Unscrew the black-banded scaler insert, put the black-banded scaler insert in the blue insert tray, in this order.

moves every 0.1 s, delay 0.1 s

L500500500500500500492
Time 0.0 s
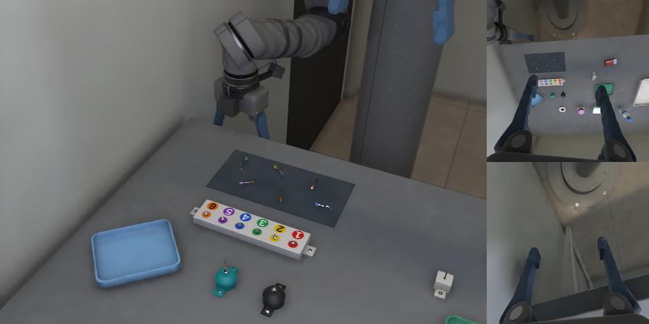C540 R499675466500600500577500436124e547631531 L544575403500600500577500436124e617522364

L495503496
L487508490500499500477
L474516481
L462523472500498500484
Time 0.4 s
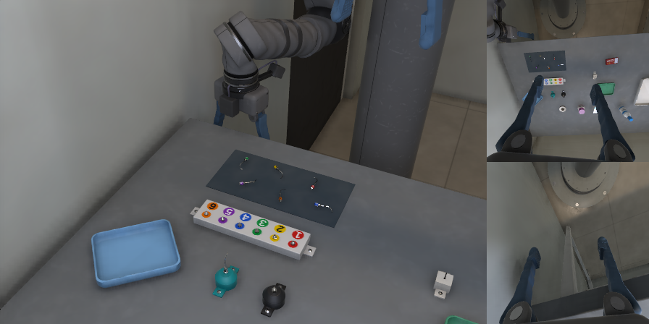C540 R499675466500600500577500436124e547631531 L540577400500600500578500437101e614523364

L455530466500497500500
L452535464500497500483
L452538464499497501500
L453541465499497501484
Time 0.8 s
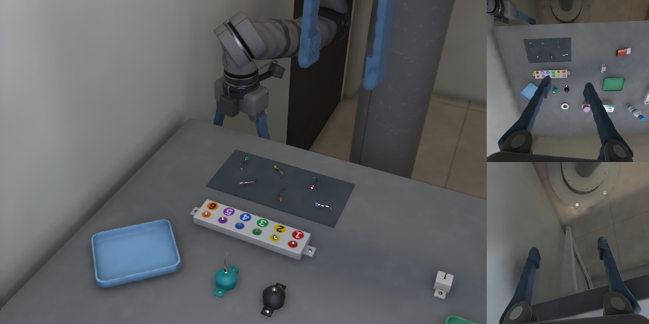C540 R499675466500600500577500436124e547631531 L525587389501600501579500439070e604527365

L455543465
L456545466499497501484e466528507
L458548468499497501500
L459550470499497501495
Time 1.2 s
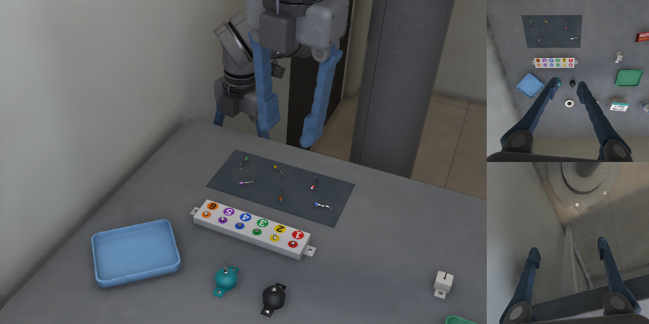C540 R499675466500600500577500436124e547631531 L510602378501600501582500442040e592536367

L461553472499497501500
L464556473
L470556477499497501500
L477552482
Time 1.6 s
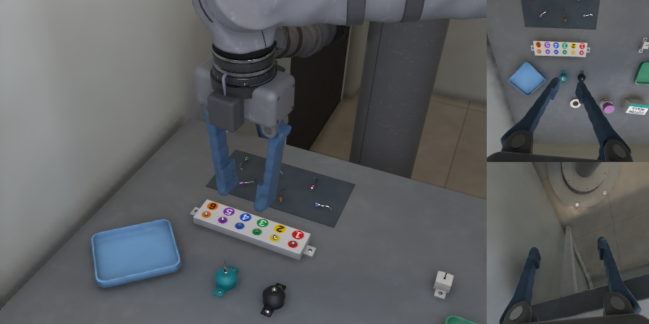C540 R499675466500600500577500436124e547631531 L498620369501600501583500445036e580546372

L484543488
L489534492499499501500
L494523496499499501500
hold
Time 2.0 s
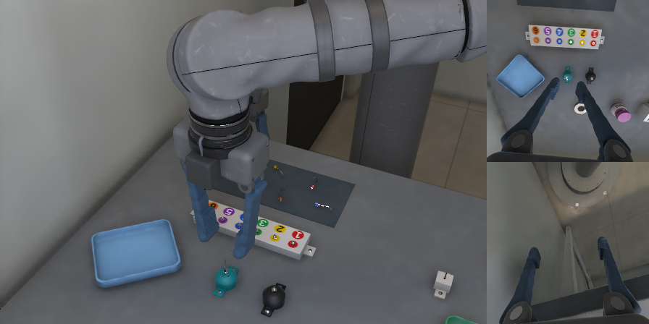C540 R499675466500600500577500436124e547631531 L493632366501600501584500446036e574553376

L499505499
hold
hold
hold
